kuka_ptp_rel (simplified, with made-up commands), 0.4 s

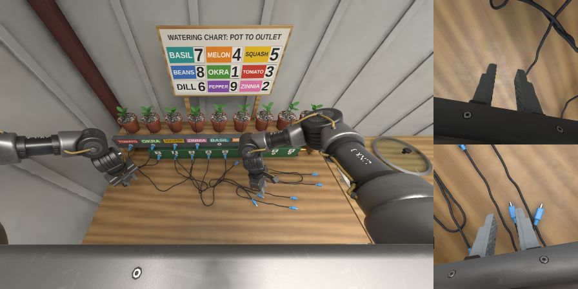R joints 75 13 -119 93 -83 -7 113, 395 -228 87, -21 -38 -90, -87 49 0, 27. L joints 83 57 -117 112 -62 -21 13, 417 409 132, 7 8 -99, 78 -63 0, 27. Torso joints 912. Base. Head 0 52. Camera 125 1 781, 62 0 -79, 0 -100 0

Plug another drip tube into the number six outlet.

R: PTP_REL {A1 -0.07, A2 -5.24, A3 -9.16, A4 -3.57, A5 6.45, A6 2.33, A7 -0.91}
L: PTP_REL {A1 -0.09, A2 0.09, A3 -0.02, A4 -0.06, A5 0.15, A6 -0.03, A7 -0.18}
